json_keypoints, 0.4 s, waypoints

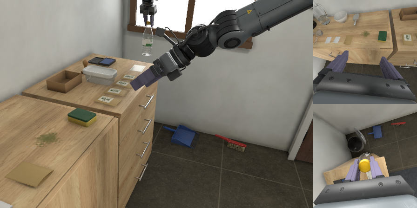R 54 -597 1042, -22 -22 -95, -70 72 0, 31. L 445 277 1053, 66 -33 -67, -64 -71 -29, 94. Base. Camera 710 909 1356, -40 -78 -48, -91 41 8
{"right": {"points": [80.4, -570.2, 1155.9, 72.2, -614.9, 1041.9, 36.4, -578.2, 1041.7]}, "left": {"points": [365.2, 316.7, 1133.5, 407.8, 237.0, 1036.1, 481.3, 317.7, 1069.0]}, "base": [0.0, 0.0, 0.000]}

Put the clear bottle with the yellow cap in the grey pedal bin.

{"right": {"points": [80.7, -570.2, 1156.2, 71.5, -613.8, 1042.2, 37.7, -579.3, 1041.9]}, "left": {"points": [365.2, 316.6, 1133.5, 407.8, 237.0, 1036.2, 481.3, 317.7, 1069.0]}, "base": [-3.3, -6.6, 0.004]}
